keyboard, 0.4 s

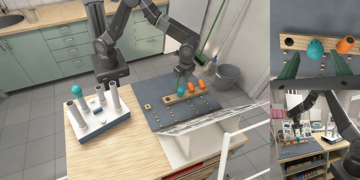R 229 665 643, 0 100 0, 87 0 49, 58. Base. Camera 800, -4 74 67, 100 5 0

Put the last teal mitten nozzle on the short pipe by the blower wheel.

> d6 f35 s11
